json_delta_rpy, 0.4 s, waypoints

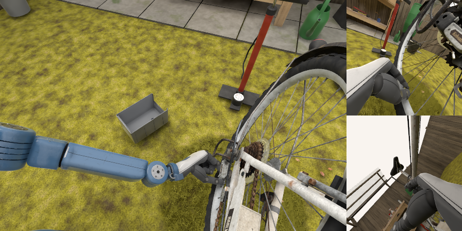R 473 -111 777, 25 93 28, 90 -33 28, 136, tips 21 -16 175, 30 149 177, 6 149 178, -18 150 173, -40 147 146. L 798 200 182, 60 -63 -50, -73 -69 -1, 0, tips 20 -53 177, 23 -80 179, 9 -62 96, -14 -57 86, -30 -57 77. Camera 544 34 976, 20 54 -82, 93 -37 -2

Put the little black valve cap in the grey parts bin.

{"right": {"position": {"x": 0.0, "y": -0.1, "z": 0.0}, "thumb": {"thumb_x": -0.1, "thumb_y": 0.0, "thumb_z": 0.0}, "index": {"index_x": 0.1, "index_y": -0.1, "index_z": 0.0}, "middle": {"middle_x": -0.1, "middle_y": -0.1, "middle_z": 0.0}, "ring": {"ring_x": -0.1, "ring_y": -0.1, "ring_z": 0.0}}, "left": {"position": {"x": -0.2, "y": -1.4, "z": 1.2}, "rotation": {"roll": 0.0, "pitch": 0.1, "yaw": 2.4}, "thumb": {"thumb_x": 2.5, "thumb_y": -4.5, "thumb_z": -1.0}, "index": {"index_x": 0.7, "index_y": 4.9, "index_z": -1.4}, "middle": {"middle_x": 0.0, "middle_y": -0.8, "middle_z": -2.7}, "ring": {"ring_x": -1.0, "ring_y": -2.5, "ring_z": -1.8}, "little": {"little_x": -0.4, "little_y": -1.5, "little_z": -1.5}}}
